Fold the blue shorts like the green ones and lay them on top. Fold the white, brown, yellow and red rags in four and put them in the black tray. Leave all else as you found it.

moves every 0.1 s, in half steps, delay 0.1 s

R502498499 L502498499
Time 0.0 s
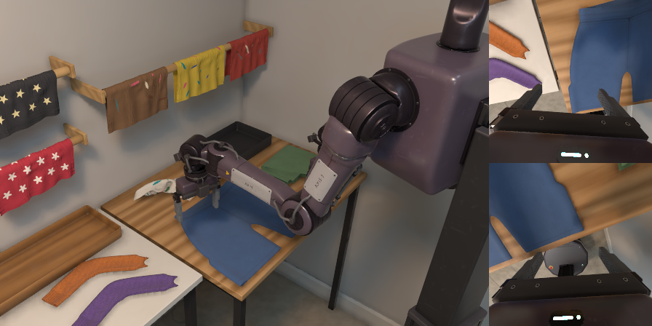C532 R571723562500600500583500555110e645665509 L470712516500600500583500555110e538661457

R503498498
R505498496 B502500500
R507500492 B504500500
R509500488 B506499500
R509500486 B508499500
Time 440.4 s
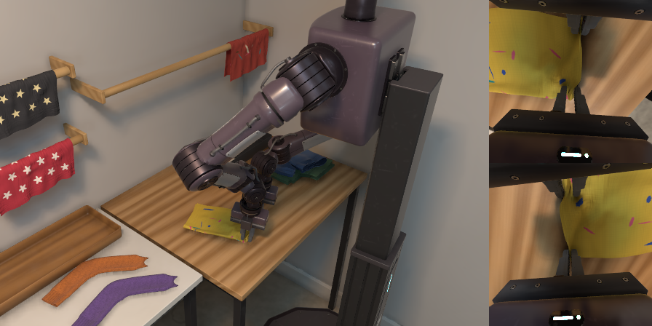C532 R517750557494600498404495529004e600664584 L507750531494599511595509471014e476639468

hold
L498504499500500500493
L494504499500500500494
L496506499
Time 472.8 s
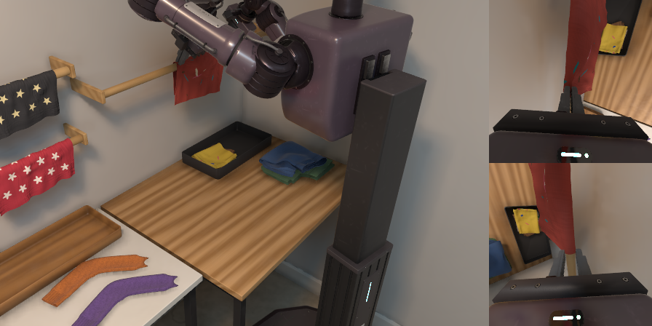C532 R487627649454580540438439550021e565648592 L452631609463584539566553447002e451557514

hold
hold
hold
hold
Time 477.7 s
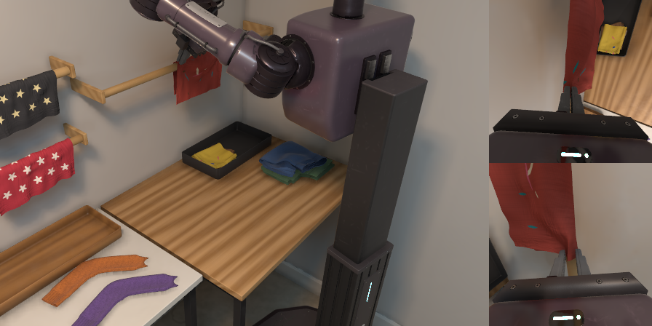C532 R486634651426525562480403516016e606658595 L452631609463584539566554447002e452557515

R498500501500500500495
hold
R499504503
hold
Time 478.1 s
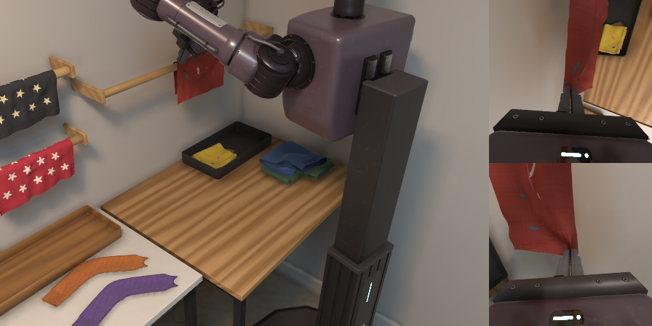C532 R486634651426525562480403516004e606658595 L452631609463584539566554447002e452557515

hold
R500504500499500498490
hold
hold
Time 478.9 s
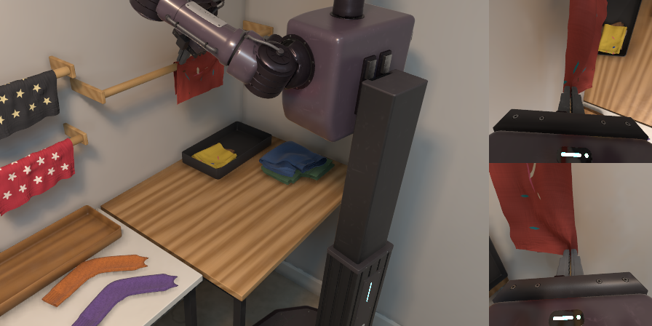C532 R487634650426525562480403516003e606658595 L452631609463584539566554447002e452557515

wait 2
R505494497495500496500 L505492497
R513482490491502489500 L511484491
R520472483488500484500 L520478483
R526462477484500482500 L530476477e508480490
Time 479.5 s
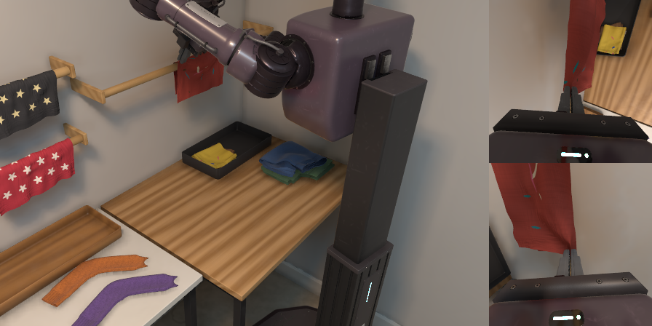C532 R488632650427530561477405519003e605658596 L453629608463584539566554447002e452556514

R532464471482500478500 L538476470e512472488
R535472469484500477500 L540478466503502501500e513470483
R538486467486500481500 L540490466503504501500e506480480
R542498465486502485500 L542502465504506500500e498494482
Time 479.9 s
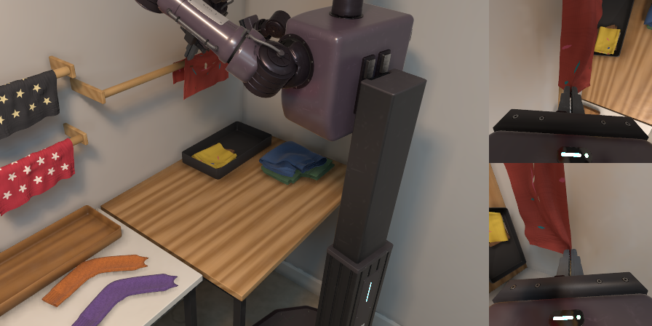C532 R494625645433548556462412530002e592660588 L460624603463584540565554447002e454550511

R546512460487504490500 L545512463504508500500e494502483
R553524456490502492500 L550522460506508501500
R554530455490502492500 L547528462506508501500
R551534457489504493500 L539532469504510500500
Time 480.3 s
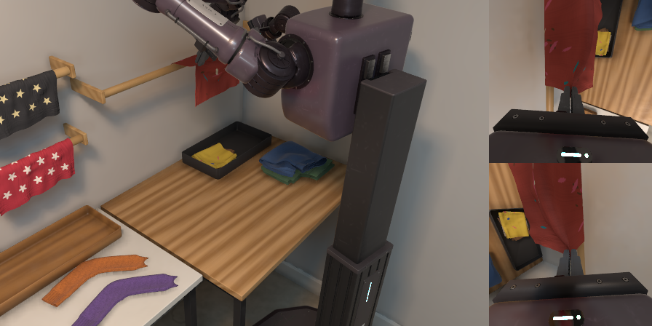C532 R504627636438559552456419539002e591663579 L470627594465582545562557446002e453550506

R540538466489504493500 L523538481502510499500
R531544474486506492500 L509544492499510498500
R523552481486508492500 L504552500498512497500
R520560483486508492500 L504560500495512496500
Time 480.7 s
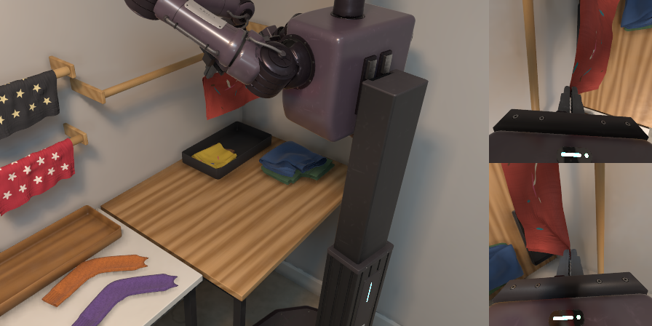C532 R513636628443567548453426548002e599665573 L475635590469581549559557443002e450554505

R521566485485508495500 L506566499494512494500
R521570485485508495500 L507570500495514496500
R518572484486508492500 L506570499495512496500
R517572485487508494500 L507570500495512496500
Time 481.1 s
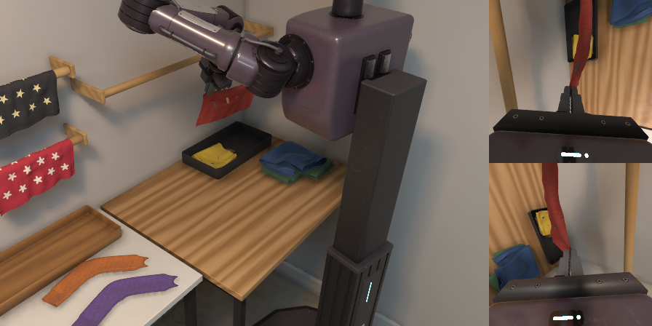C532 R517651625450575544453434558003e609665569 L476650590477584548555553435002e446563506

R518570487485508495500 L507570503495512496500
R519566486485508495500 L507566503495514496500
R519558481485512495500 L504556502495516496500e495526508
R521550477488516496500 L504550502493518497500
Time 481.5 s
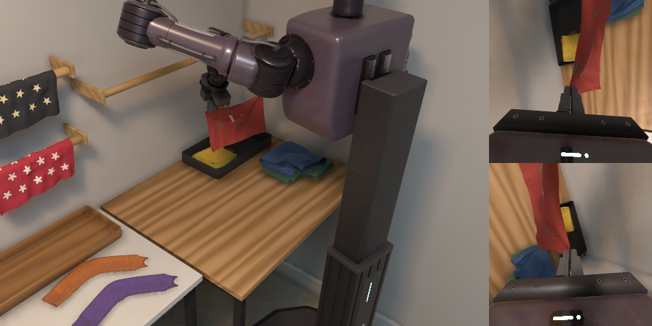C532 R520666622456581538454443568003e616664564 L477666591484587547550548428002e444572508

R522546475489520497500 L503546505492522498500
R520546471487522498500 L502544508492524498500
R517542466487524498500 L499540510492526498500
R515540463487524498500 L496538509493526500500
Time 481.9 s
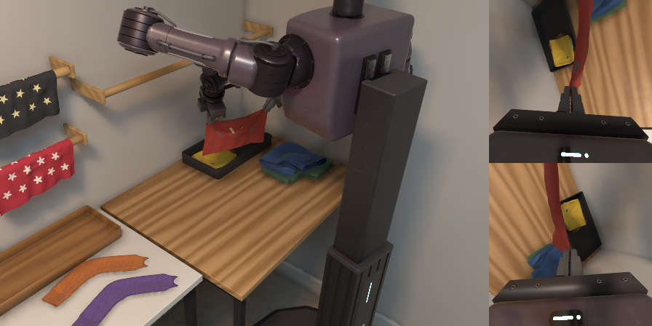C532 R524678617463586536464451579003e626661570 L477677592493590543538543418002e443577510

R514538461487524498500 L496538509493526500500e502524518
R512536458487524498500 L497536511492524498500e501532516
R512534458489526497500 L499532510492524498500e502534518
R511530460488526500500 L501530509491526501500e505524523
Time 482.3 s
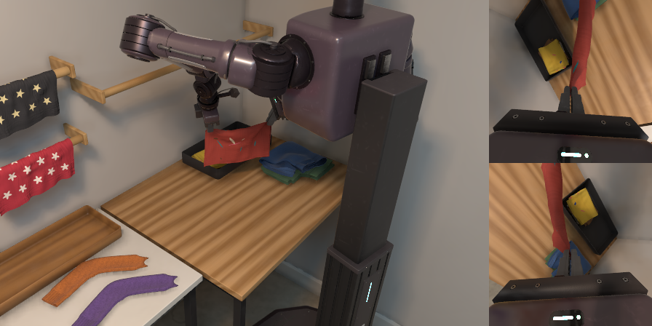C532 R527687608471589534479459589003e631657581 L476686595502592538522537410002e443582513

R512528462488524500500 L504528510491526501500e509512530
R510528463489524502500 L508526509492524502500
R510526466488524503500 L508524509491524505500
R508524467488524503500 L510524508491524505500
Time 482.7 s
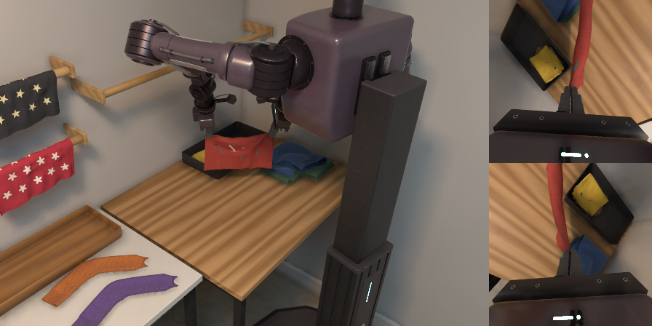C532 R529693600478592532497466594003e631656587 L476693598508595531503531405002e445585519

R506522464489524505500 L511522510491524505500
R504520465489526505500 L510522513491524505500
R504520465489526505500 L513520513491524505500
R502520466490524504500 L512518512491524505500
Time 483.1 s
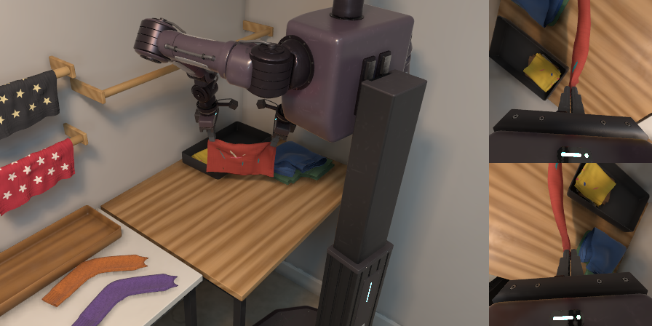C532 R530699593480594528516475596003e630656587 L478698601509597523484524404002e449587528

R502516468490520504500 L512514512491522505500
R502510473490518504500 L511510510493518504500
R502508477494514501500 L509508506495514503500
R499504484496510500500 L505504504497510502500
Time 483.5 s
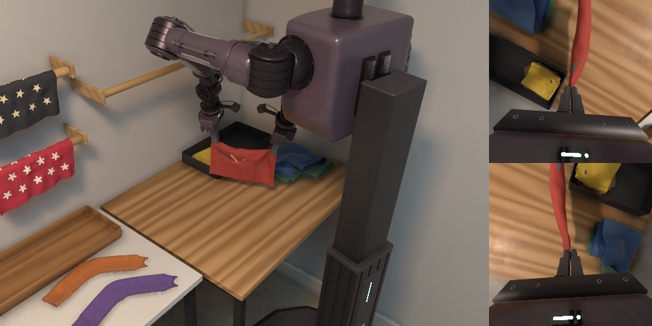C532 R531702587482596524533483593003e629657587 L480702604509598515467517407002e454588536

R499502491
L502500499
hold
hold
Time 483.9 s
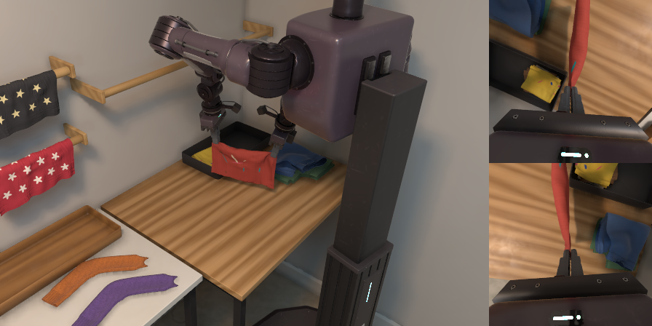C532 R531703585483596522537485592003e628657587 L481703604509599513463515408002e456588539

hold
hold
R501498497 L501498497
L500498496
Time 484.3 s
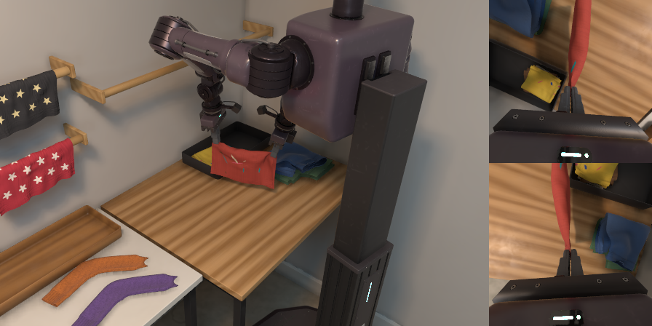C532 R531703585483596522537485592003e628657587 L481703604509599513463515408002e456588539

hold
hold
hold
hold
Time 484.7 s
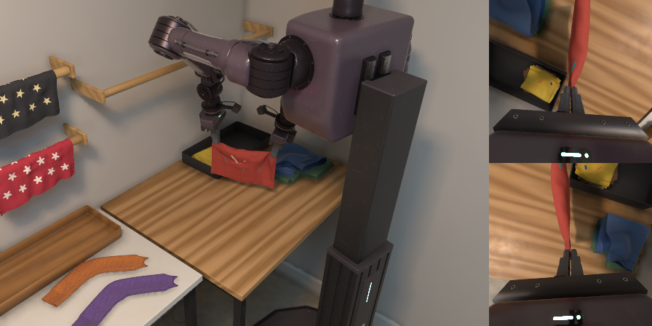C532 R531703585483596522537485592003e628657587 L481703604509599513463515408002e456588538

hold
R499510494 L500512496
R497524488 L499526491498500501500
R495534480498502501500 L497536483e499534498
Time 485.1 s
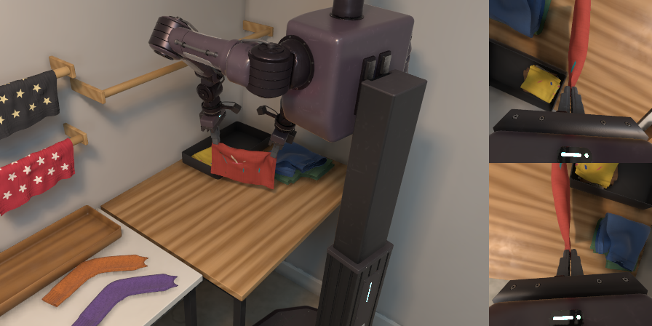C532 R530704584483596522537485592003e628657587 L481704604509599513463515408002e456589538

R493540474 L493540476498502501500e495538491
R489542462 L487542463e491530485
R485538457 L485538457e485528476
R485536457503500501500 L485538457502500499500e480542463
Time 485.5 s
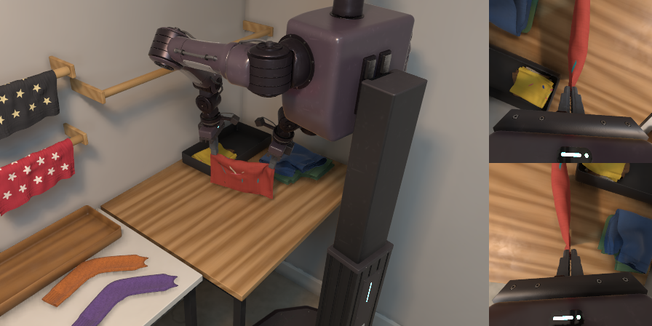C532 R529713579483596522537486592003e625658588 L479713599508599511463514408002e454596537

R485538457 L485538460504500500500e479548454
R485540460503500498500 L485540460504500500500e484538458
R486538462503500498500 L486538462506500499500
R489540462504500500500 L487540463
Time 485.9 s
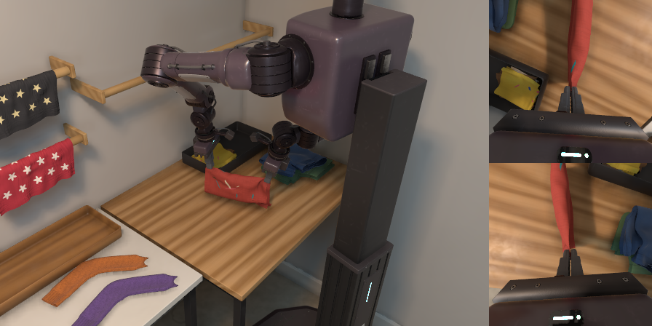C532 R525722570484596524537483591003e616658591 L475722590509599513463516409002e450604527

R489540462504500500500 L490540464503500498500e491534463
R489538462 L488538465505500497500e492534460
R489538462503500498500 L486538462
R488540461503500498500 L487538463506500499500
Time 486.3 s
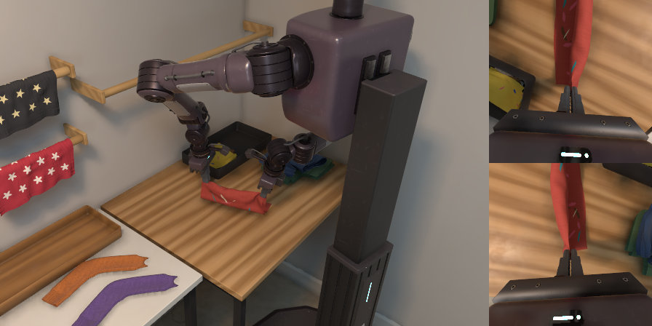C532 R522731562484595527537480591003e606660590 L472731582511598517463520409002e448611519

R487542463503500498500 L489542462506500499500e498530462
R489542462506500499500 L489544462506500499500e501538460
R489540462506500499500 L489542462506500499500e502528468
R486534462506500499500 L488534461506500499500
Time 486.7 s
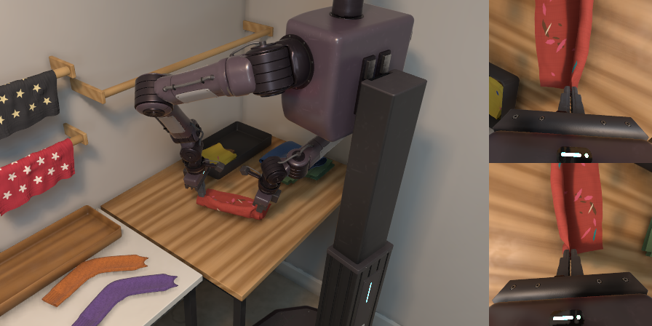C532 R518741554486594531537476590003e597662584 L469741574512597521464524410002e447617511

R487528459505500497500 L488526461506500499500
R488518461507500496500 L486518462508500498500
R491510463508500498500 L488510465510500496500
R492504472508500498500 L492504472510500496500
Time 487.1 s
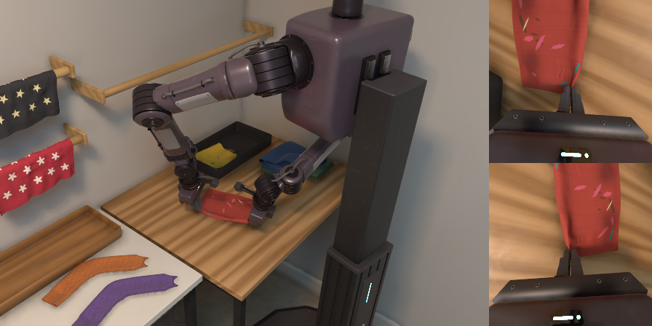C532 R515747545489593536536470588003e588663574 L465747566514596526464529411002e447619504

R496500482506500499500 L496500479508500498500
R499498491 L498498489
hold
hold
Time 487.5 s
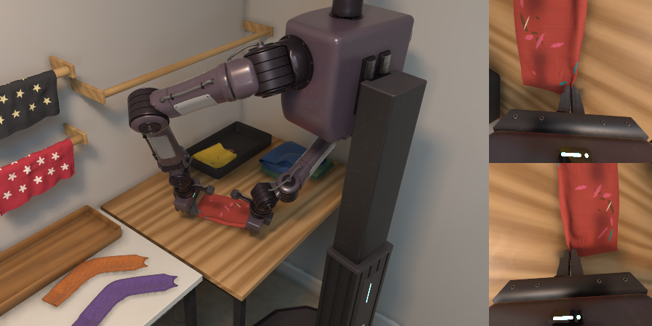C532 R513748541490591540536466587003e582662570 L463748561516594531465534413002e446619498

hold
hold
hold
R502502496502500499512 L501500497500500500512
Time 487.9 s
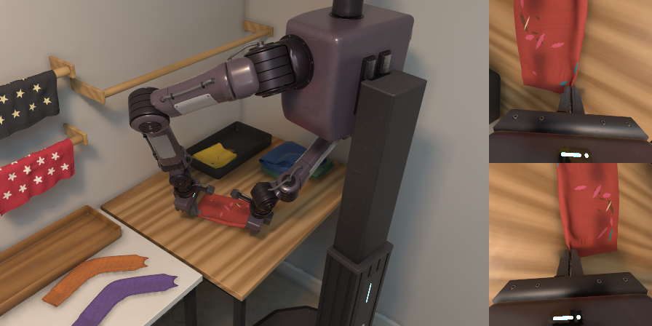C532 R513748541490591540535466587003e583662570 L464748561516594531465534413002e446619498

R501504494502500499518 L501502494500500500518
R499500491500500500500 L500500493
R498496489 L498498489
hold
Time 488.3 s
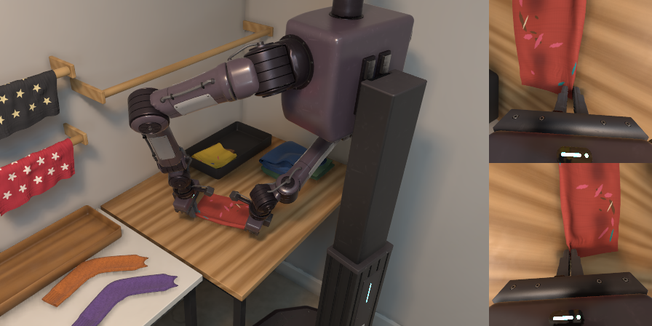C532 R513748539490591540535465587007e582662568 L463748560516594531465534413018e446619498

Re495498508
R502500499500500500504 L503498501500502500504
R501496497 L501494497
R499490494 L500490493
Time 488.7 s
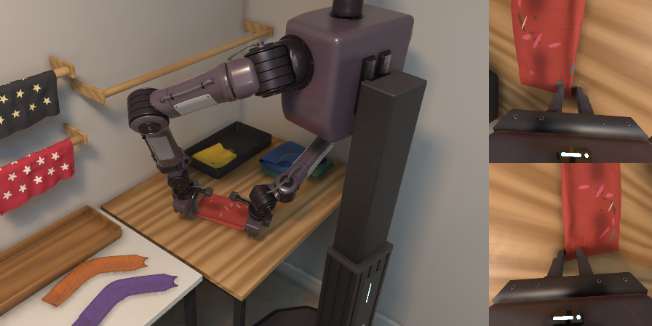C532 R512748539490591540535465587025e581662569 L463748559516594530464534413024e446619497

R499480494 L500480493
R502470496 L500470496
R503462501 L503460501
R503458505500500500503 L506458501500498500503
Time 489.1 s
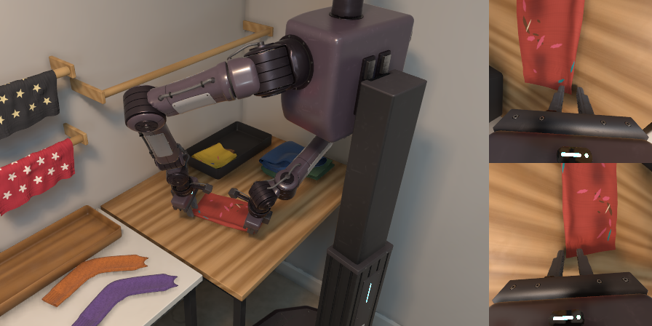C532 R512743538490591540535465587025e580662570 L462743558516594531464534413024e444616495

R505468509500494500500 L510468501500494500500
R508484514499488498500 L515484493497488499500
R512490516497480495500 L523490488496478498500
R514490522496472493500 L530490484495470496500
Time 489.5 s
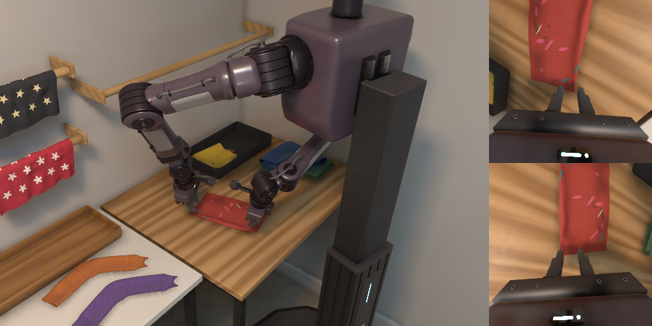C532 R513738540489592539529466589028e582661576 L464738557514594531471534410027e443613491

R514490527496470493500 L534488483493468497500
R516492526496470493500 L536490482493470497503
R516494526496470493503 L537492484495470496500
R514494527496468493500 L534494483495468496500
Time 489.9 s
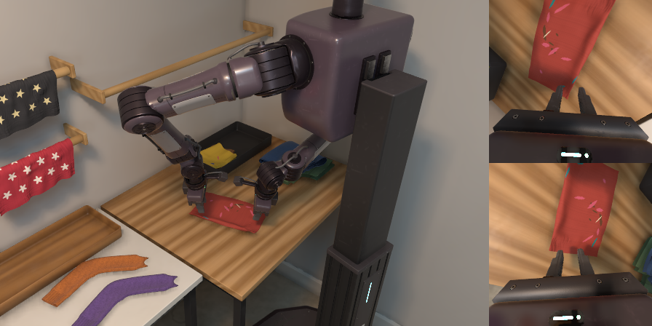C532 R516736546486594532505468595028e589661583 L472736554510595529494530405030e444613487

R513496525497468495500 L533498482495468496500
R515500524497470495503 L536498482495470496500
R516502526496470493500 L539500483493470497500
R517500527496470493500 L537500484494468499503
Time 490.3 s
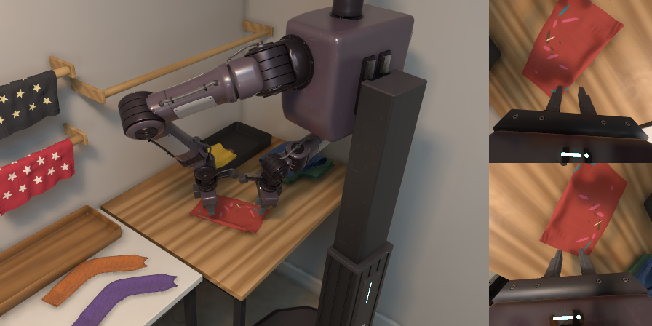C532 R518735551483595526481471594031e598661588 L479735550506596527518526405030e444615484

R517502527496470493500e535496511 L537500484496468498500
R517504527496470493500 L538502481495470496500
R515502528496470493500 L536504482493470497500
R514504527496470493503 L537504484493470497500
